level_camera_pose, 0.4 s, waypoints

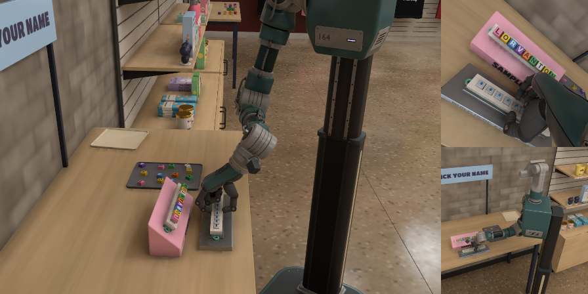R 2 651 1032, 2 100 -6, -100 2 0, 14, tips 18 26 107, 18 66 108, 7 45 62, -10 43 56, -22 42 51. Base. Camera 678, 1 41 91, 100 -2 0
R501663508502600494400502500014t500500500i500500500m500500500r500500500l500500500 B500500500

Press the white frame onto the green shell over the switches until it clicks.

R501665508502600494400502500000t501522489i504480488m500500501l501499501
